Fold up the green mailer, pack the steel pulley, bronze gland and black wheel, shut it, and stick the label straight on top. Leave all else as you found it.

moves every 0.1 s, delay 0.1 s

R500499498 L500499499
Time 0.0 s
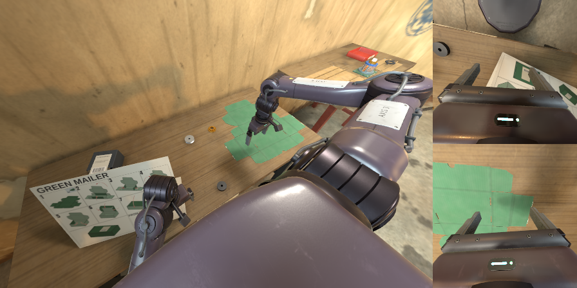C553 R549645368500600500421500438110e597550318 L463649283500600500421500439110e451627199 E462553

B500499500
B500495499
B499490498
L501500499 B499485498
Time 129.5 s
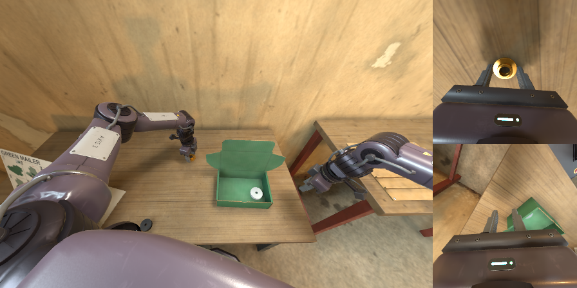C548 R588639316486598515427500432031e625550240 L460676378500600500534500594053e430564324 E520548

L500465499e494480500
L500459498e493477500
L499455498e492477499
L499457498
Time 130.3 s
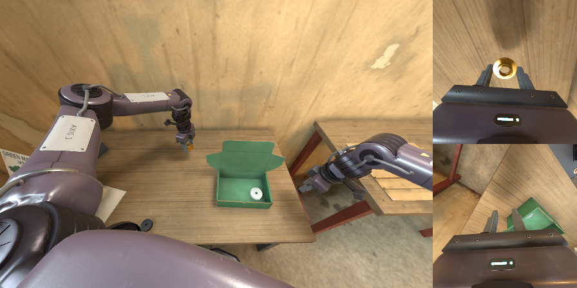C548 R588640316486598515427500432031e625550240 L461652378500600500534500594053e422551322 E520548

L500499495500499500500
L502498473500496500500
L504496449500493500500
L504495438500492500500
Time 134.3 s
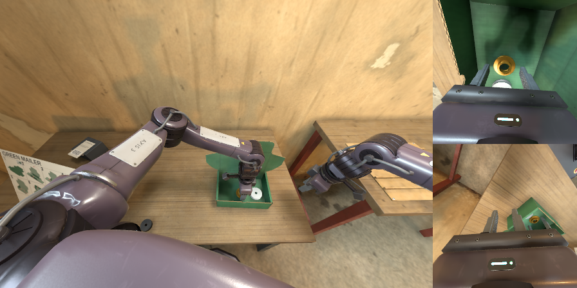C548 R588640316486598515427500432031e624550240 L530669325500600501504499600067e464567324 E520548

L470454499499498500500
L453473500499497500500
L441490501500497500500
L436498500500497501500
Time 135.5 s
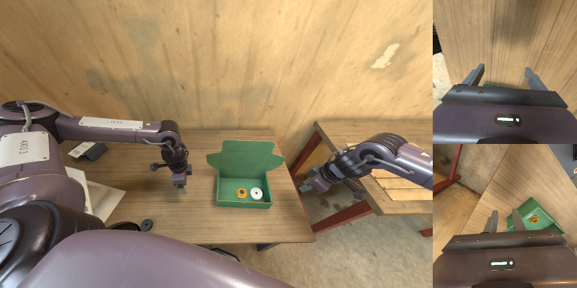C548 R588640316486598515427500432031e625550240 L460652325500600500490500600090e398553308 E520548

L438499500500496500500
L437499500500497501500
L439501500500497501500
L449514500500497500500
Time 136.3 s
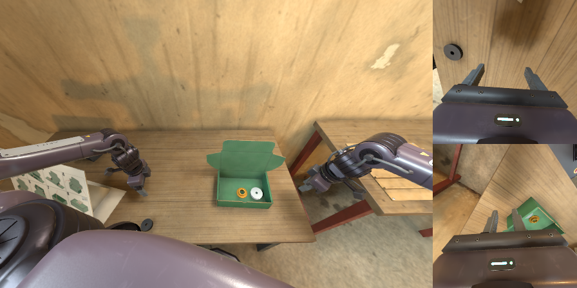C548 R588640316486598515427500432031e625550241 L418659326501600500482500598090e377556275 E520548

hold
L501499499
hold
B498496503
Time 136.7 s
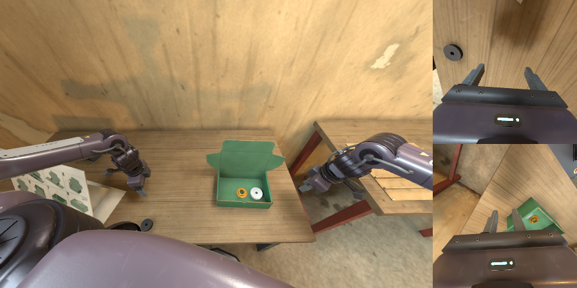C548 R588640316486598515427500432031e625550241 L418659326500600500482500598090e377555275 E520548

B493486513
R501499497500500500500 B486472525
R503499495 B480460535
B477454540
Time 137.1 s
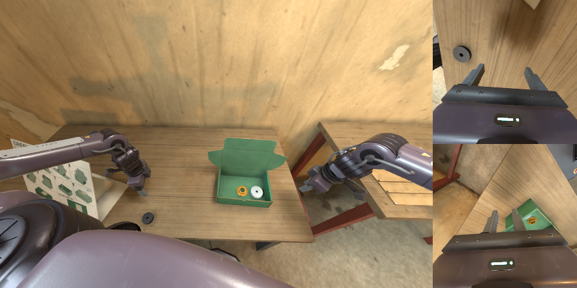C549 R589640315487598514427500432031e625550238 L419660324500600500482500598090e377555276 E520548

B477454540
B480461534
B486473525
B493487513
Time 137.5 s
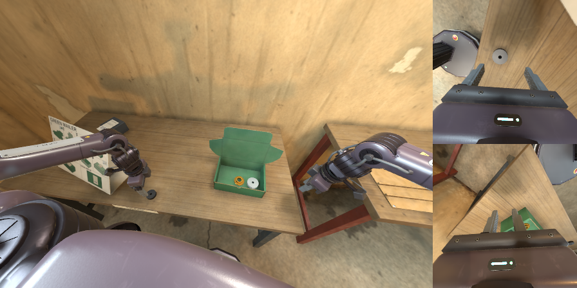C548 R588640317486598515427500432031e622550243 L418658327499600501482499598090e375556279 E520548

hold
hold
hold
hold
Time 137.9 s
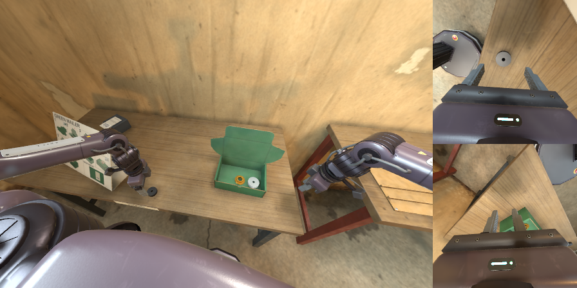C548 R588640316487598514427500432031e625550241 L418660326500600500482500598090e377555274 E520548

hold
hold
hold
hold
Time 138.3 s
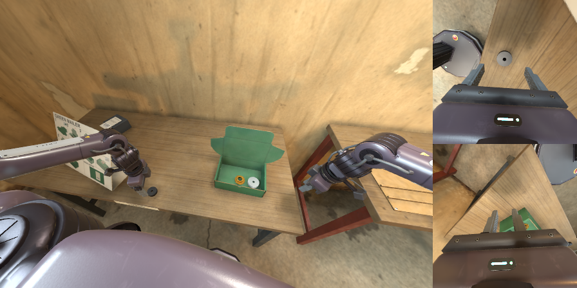C548 R588640316486598515427500432031e624550241 L418659326500600500482500598090e376556275 E520548

hold
hold
hold
hold
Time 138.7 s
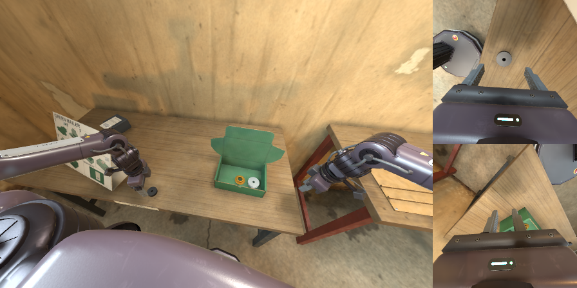C548 R588640316487598514427500432031e625550241 L418659326500600500482500598090e377556275 E520548

hold
hold
L500502499500500500494
L501517499
L502532499
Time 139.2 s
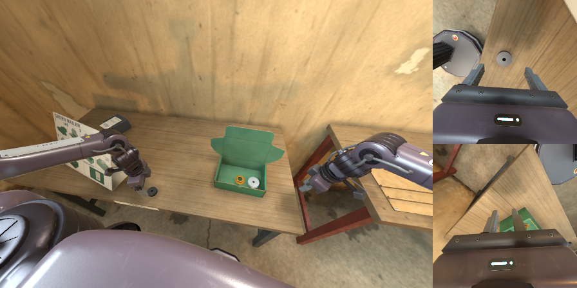C548 R588640316487598514427500432031e625550241 L418660326500600500482500598090e377556275 E520548

L502533499
L501527499
L500520499
L500514499
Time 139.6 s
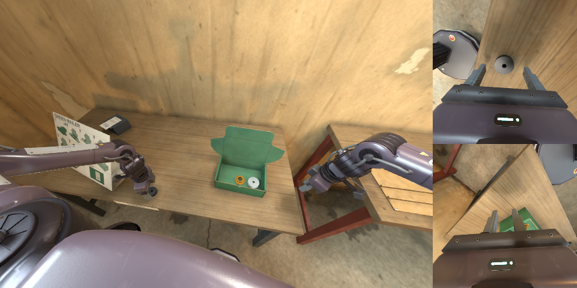C548 R588640316487598514427500432031e625550241 L419673326500600500482500598084e380557283 E520548

L500507499
hold
hold
L500499499500500500460
L501499499500500500460
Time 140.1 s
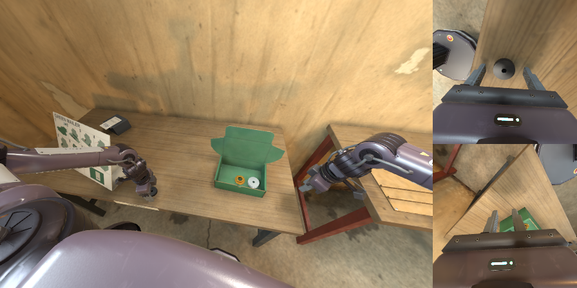C548 R588640316487598514427500432031e625550241 L419677326500600500482500598084e381557285 E520548

L501499499500500500460
L500499499500500500460
L500499499500500500460
L500499498500500500460
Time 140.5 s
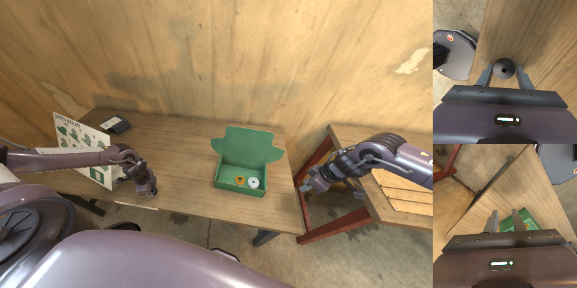C548 R588640316487598514427500432031e625550241 L419677326500600500482500598047e381557285 E520548

L500499499500500500490
L500499499500500500490
L500497499500500500490
L500488499
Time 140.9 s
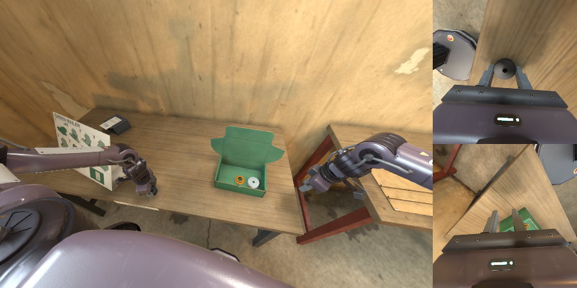C548 R588640316487598514427500432031e625550241 L419677326500600500482500598047e381557285 E520548

L501476499
L501465498
L501458499
L501455499
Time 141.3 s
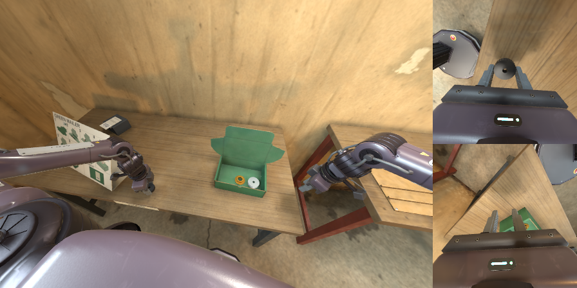C548 R588640316487598514427500432031e625550240 L419666325500600500482500598047e379556279 E520548

L500457499
L500473499
L500491499
hold
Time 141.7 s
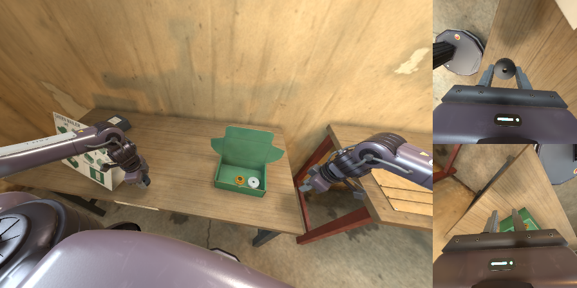C548 R588640316486598514427500432031e625550241 L419652326500600500482500598047e376555273 E520548

hold
hold
L501498499
L514498502501502500500
L538499507501505500500
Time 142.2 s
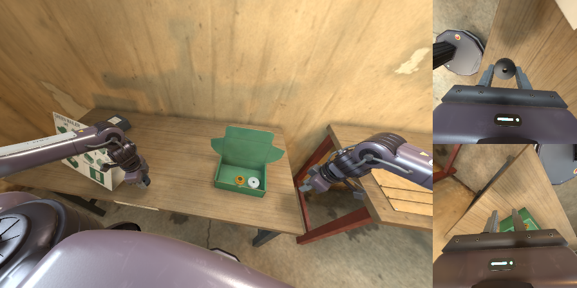C548 R588640316487598514427500432031e625550241 L419652326500600500482500598047e376555273 E520548

L554500510500507500500
L559500512500507500500
L559499512500507500500e532499553
L558499510500507500500e539498551
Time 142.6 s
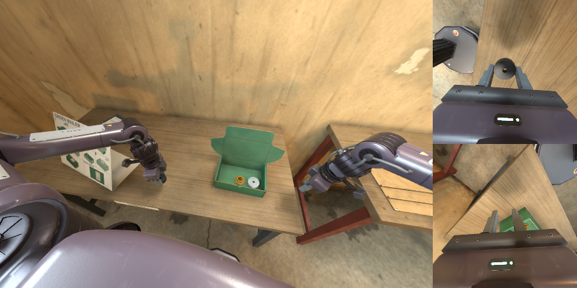C548 R588640316487598514427500432031e625550241 L439652330500600500491500600047e384555290 E520548

L557498511501507500500e544500547
L558499510500507500500e545500542
L558499511500507499500e549502537
L558499512501507499500e551501532
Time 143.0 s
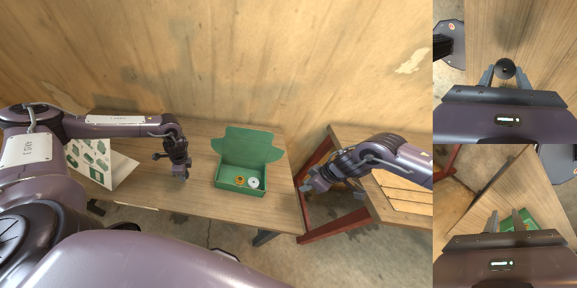C548 R588640316487598514427500432031e625550240 L465652336500600500502500600047e402555311 E520548

L558500511501507500500
L557499511500507500500
L557499510500507500500
L557500511501507500500
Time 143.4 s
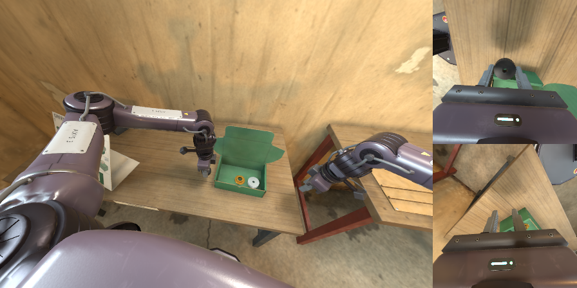C548 R588640316486598514427500432031e624550240 L490652341500600500513500599047e424556323 E520548

L548511509501506499500
L534528506500504499500
L518538503
L505539501501501500500e520518497
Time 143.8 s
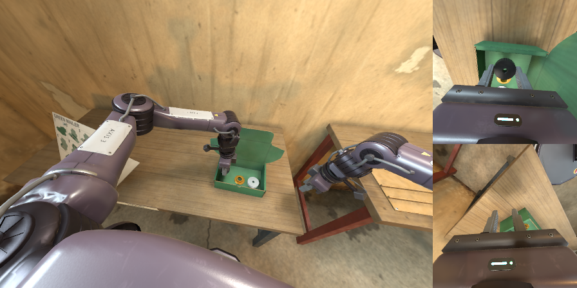C548 R588640316486598514427500432031e624550240 L511659346500600500521500598047e446560327 E520548

L498535500
L497528500
L497518499500500499514
L498507499
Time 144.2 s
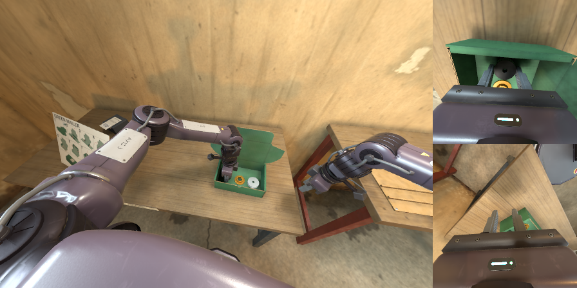C548 R588640316486598515427500432031e624550240 L513675346500600500522500598047e452568325 E520548

hold
hold
hold
hold
hold
